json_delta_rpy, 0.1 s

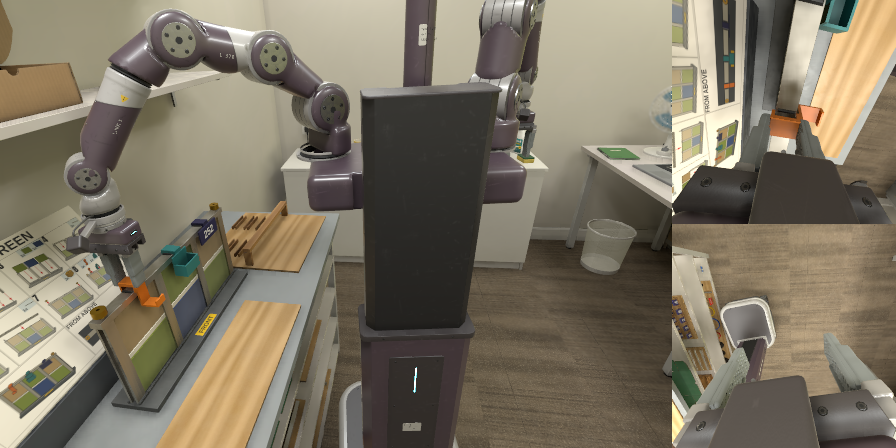R 295 -355 333, 0 0 -100, 0 -100 0, 94. L -185 587 266, 0 0 -100, -16 -99 0, 34. Base. Camera -779 144 683, 88 3 -47, 0 -100 -5

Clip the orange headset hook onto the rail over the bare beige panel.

{"left": {"position": {"x": 0.5, "y": -0.2, "z": -3.0}, "grip": 0.26}}
